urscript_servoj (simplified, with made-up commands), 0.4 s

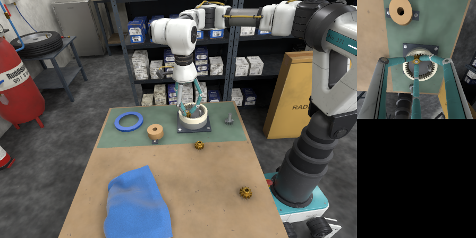R joints 91 43 -80 103 -92 98 2, 503 -122 887, -1 -1 -100, -52 -85 1, 20, tips 0 -15 199, 14 9 200, -16 8 200. Torso joints 271. Base. Camera 579 491 1374, -5 -76 -65, -99 12 -6
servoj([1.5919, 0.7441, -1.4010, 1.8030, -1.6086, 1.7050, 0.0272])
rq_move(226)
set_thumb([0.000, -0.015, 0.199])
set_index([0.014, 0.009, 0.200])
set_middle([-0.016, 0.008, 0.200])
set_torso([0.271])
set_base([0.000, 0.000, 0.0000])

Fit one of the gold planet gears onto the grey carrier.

servoj([1.6143, 0.7272, -1.3900, 1.8028, -1.5865, 1.7306, 0.0460])
rq_move(213)
set_thumb([0.000, -0.021, 0.200])
set_index([0.018, 0.010, 0.200])
set_middle([-0.018, 0.010, 0.200])
